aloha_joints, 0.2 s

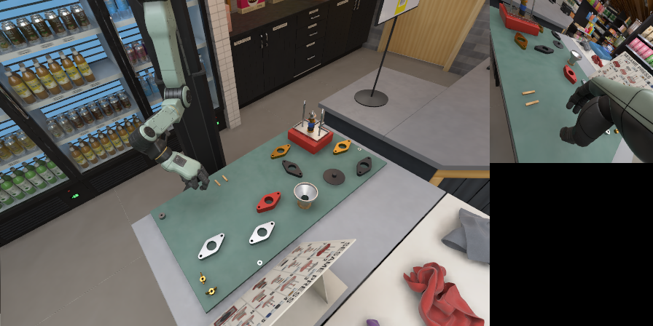R joints 22 5 100 36 -96 -71, 510 -39 966, -1 0 -100, 55 84 -1, 43, tips 19 25 149, 31 87 150, 8 87 150, -13 48 79. Torso joints 829. Base. Camera 1157 55 1685, -68 12 -72, 27 96 -10
[0.381, 0.087, 1.753, 0.632, -1.682, -1.246, 0.37, 0.019, 0.025, 0.149, 0.031, 0.087, 0.150, 0.008, 0.087, 0.150, -0.013, 0.048, 0.079, 0.829, 0.000, 0.000, 0.000]

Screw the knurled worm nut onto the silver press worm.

[0.477, 0.107, 1.688, 0.613, -1.608, -1.251, 0.37, 0.019, 0.025, 0.149, 0.031, 0.087, 0.150, 0.008, 0.087, 0.150, -0.014, 0.049, 0.079, 0.829, 0.000, 0.000, 0.000]
